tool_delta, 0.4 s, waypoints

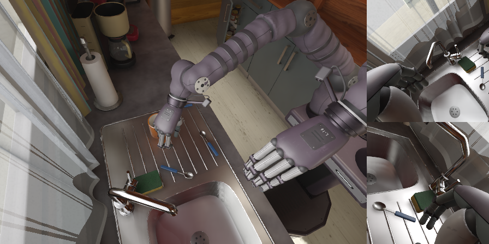R -23 618 360, 2 100 2, -53 2 -85, 30, tips 15 20 140, 24 64 140, 6 64 141, -9 32 70, -23 32 63. L 214 401 180, 0 100 0, 93 0 38, 114, tips 15 24 137, 21 -109 141, 4 -109 141, -13 -110 136, -28 -111 118. Camera 1608, 2 82 58, 100 -3 0

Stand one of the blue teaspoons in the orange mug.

R502573574500499473501t500500500i500501500m500500500r500500500l500500500 L500500500
